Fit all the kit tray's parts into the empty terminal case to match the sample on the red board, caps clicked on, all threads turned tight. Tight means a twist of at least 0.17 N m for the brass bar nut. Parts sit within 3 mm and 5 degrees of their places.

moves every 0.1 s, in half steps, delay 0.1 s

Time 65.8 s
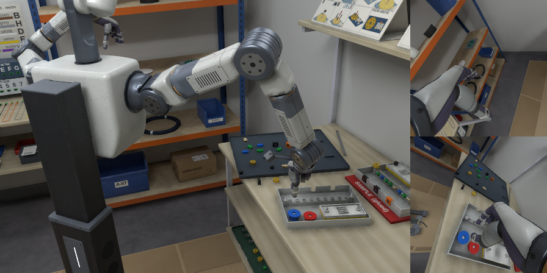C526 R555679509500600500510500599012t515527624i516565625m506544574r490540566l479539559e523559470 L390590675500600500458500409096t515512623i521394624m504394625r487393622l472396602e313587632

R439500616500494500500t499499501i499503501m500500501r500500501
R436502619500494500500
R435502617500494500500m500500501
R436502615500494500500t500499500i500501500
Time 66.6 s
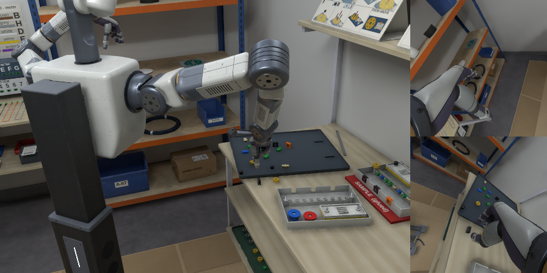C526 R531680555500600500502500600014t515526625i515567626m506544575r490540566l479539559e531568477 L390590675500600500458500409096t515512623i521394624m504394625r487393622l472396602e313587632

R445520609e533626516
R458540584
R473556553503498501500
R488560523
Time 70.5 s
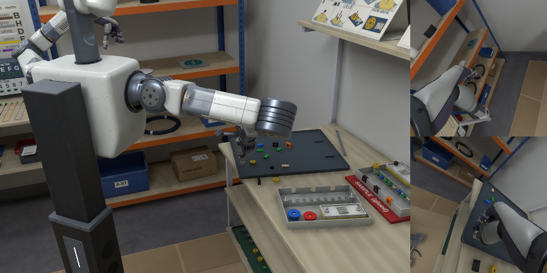C526 R522688574500600500500500600003t515534624i516560625m507544569r490540561l479540555e536600479 L390590675500600500458500409096t515512623i521394624m504394625r487393622l472396602e313587632

R586464428500510500500i501494498l500501499
R599482416500510500500
R604494409498512501500t501505499i500495499r499501499
R604498409498512501500r499501500
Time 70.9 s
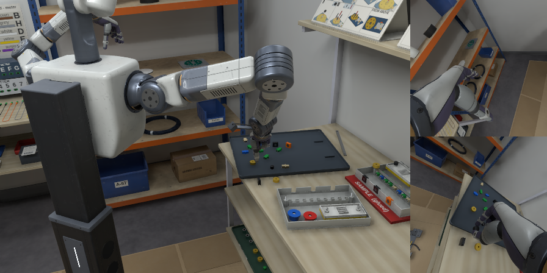C526 R536680561500600500506500600003t515534624i516559625m507544566r490541559l479541553e534571483 L390590675500600500458500409096t515512623i521394624m504394625r487393622l472396602e313587632

R604500414500512500500m500500501l500500501
R602502414500512500500t501504499
R603502412500514500500i501496498r500500501
R605502411500514500500m500500501
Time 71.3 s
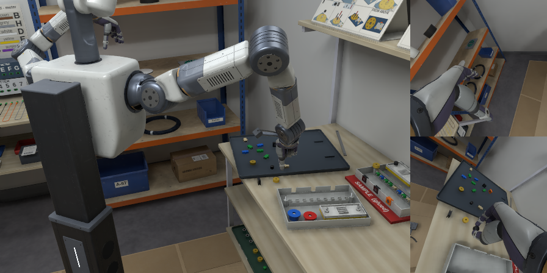C526 R557680544500600501514499599003t515534624i515560626m507544567r490541559l478541554e532561487 L390590675500600500458500409096t515512623i521394624m504394625r487393622l472396602e313587632

R605502411500514500500l501499501
R605502411498512501500
R603500412497512499500t501506498i501494498
R604500414499512498500t501508498i501493498m500500499r500501499l500500499
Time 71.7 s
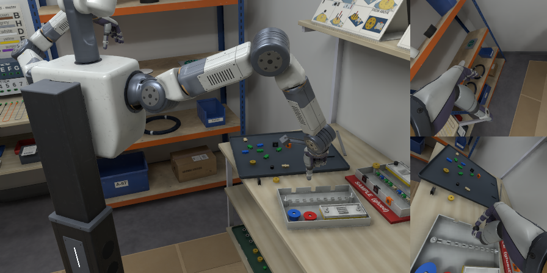C526 R577680526499600501523500597003t515534625i516560625m507544568r490541560l479540555e534564489 L390590675500600500458500409096t515512623i521394624m504394625r487393622l472396602e313587632

R603504412499512498500t501509497i501491498m500500497r500501498l500501498
R602508412500510500500t501510497i501490497r500501497
R593518423500508500500t501511497i501489497m500500497l500501498
R576532439m500501498r500501498l500501498
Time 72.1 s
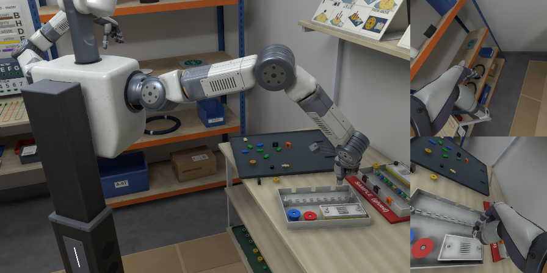C526 R597680508499600500530500595002t515535624i516560625m507544565r490542558l478541553e537575487 L390590675500600500458500409096t515512623i521394624m504394625r487393622l472396602e313587632

R548542460499504498500
R524544479499504498500t501510497r500501499
R507532495t501509497i502491497m500500499 L498500501
R503516501499502498500t501505498i501495498
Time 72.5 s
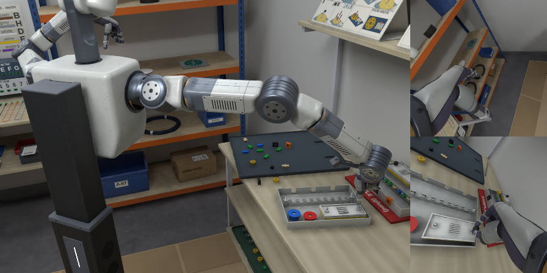C526 R608689499499600501533500594003t515535624i516559626m507545563r490543556l478542551e537596479 L390590675500600500458500409096t515512623i521394624m504394625r487393622l472396602e313587632

Rt500503499i500497499m500499502r500499502l501499502
Rm500499503
Rt500505499i500496499m500499504r500499503l501499502
R498500501i501495499
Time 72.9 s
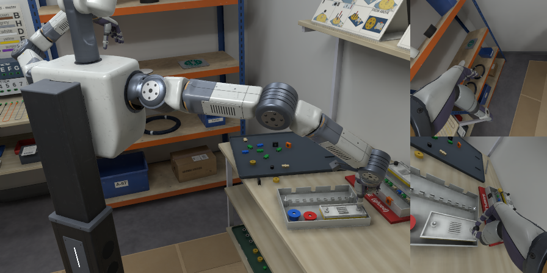C526 R608690499500600500534500594003t515534624i515560626m507544565r490542558l479541553e537596479 L390590675500600500458500409096t515512623i521394624m504394625r487393622l472396602e313587632

R498502501
R497506499502500499500
R497508499
R498506501
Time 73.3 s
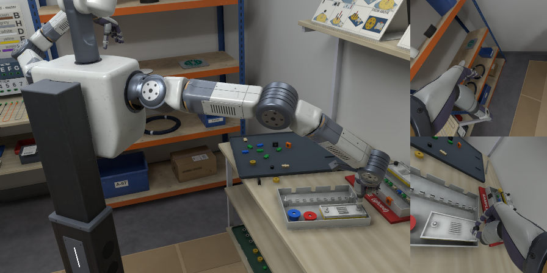C526 R608690499500600501534500594003t515534624i516560626m507544567r490542559l479541553e537596479 L390590675500600500458500409096t515512623i521394624m504394625r487393622l472396602e313587632

R500506500
R500506500
hold
R501504502
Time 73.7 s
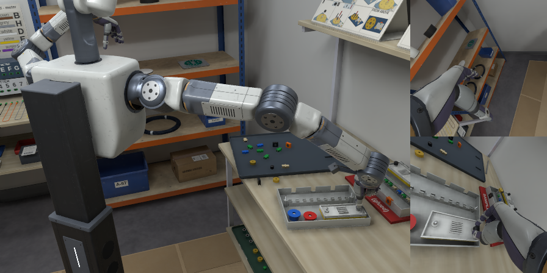C526 R607691499500600501534499594003t515534624i516560626m507544567r490542559l479541553e536598478 L390590675500600500458500409096t515512623i521394624m504394625r487393622l472396602e313587632

R500504500t501504499l500500501
R500506500
hold
hold
